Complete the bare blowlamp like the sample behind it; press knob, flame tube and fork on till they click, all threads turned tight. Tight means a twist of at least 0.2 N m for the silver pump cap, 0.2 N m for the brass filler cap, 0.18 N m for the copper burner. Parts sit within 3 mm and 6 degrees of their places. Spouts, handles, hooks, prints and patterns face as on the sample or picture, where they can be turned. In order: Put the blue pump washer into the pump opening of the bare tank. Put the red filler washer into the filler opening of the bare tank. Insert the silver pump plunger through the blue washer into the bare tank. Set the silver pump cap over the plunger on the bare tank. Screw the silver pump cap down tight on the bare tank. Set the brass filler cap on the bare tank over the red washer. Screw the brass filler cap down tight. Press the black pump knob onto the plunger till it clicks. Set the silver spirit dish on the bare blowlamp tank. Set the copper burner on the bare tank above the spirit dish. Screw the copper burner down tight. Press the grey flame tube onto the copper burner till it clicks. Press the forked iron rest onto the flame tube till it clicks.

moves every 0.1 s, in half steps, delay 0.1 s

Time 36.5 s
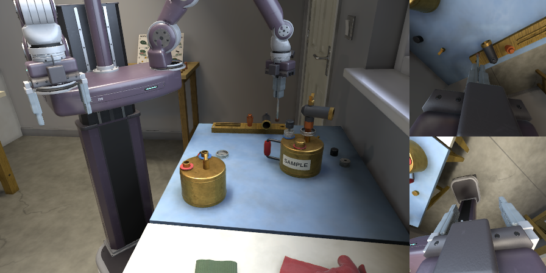C525 R413557407500600500419500441094e391448447 L562582505501600500435500576006e518471510

L427476420
L427478420
L427478420
L429478421
L429476421500500502500
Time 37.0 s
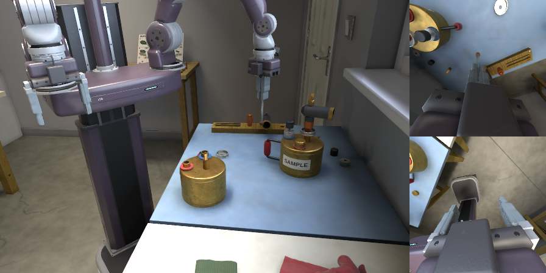C525 R413557407500600500419500441094e391448448 L545576485501600500435500576006e505463498

L429476419
L429478419
L429478421
L429478421
L429478419
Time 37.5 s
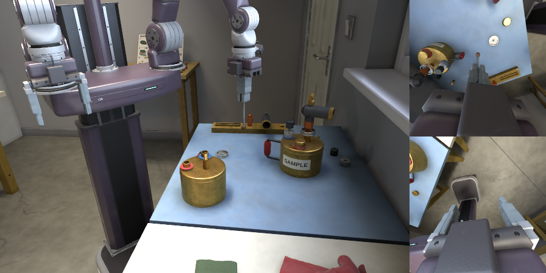C525 R413558407500600500419500441094e391448448 L524570461501600501435500576006e492458489

L431478419
L431476419
L429476419
L429480419
L435488425
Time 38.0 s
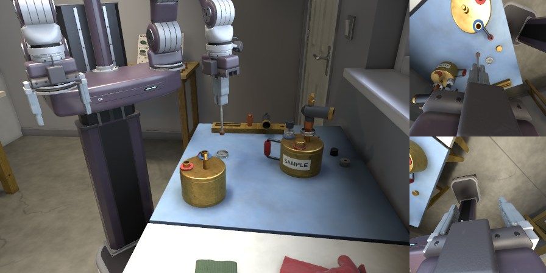C525 R413558407500600500419500441094e391448448 L505564440501600501435500576006e482456482

L442498434
L456512451
L475522471498500500500
L489520487
L496512498
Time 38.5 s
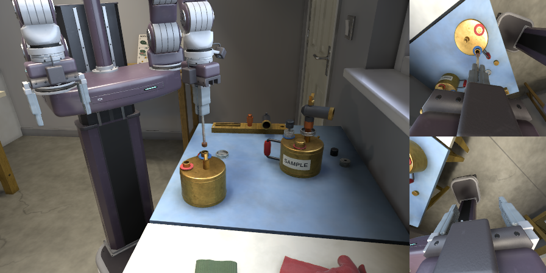C525 R413558406500600500419500441094e391448448 L494567426500600500435500576006e477460473

L500506502500500500500
hold
hold
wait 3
L500498504
hold
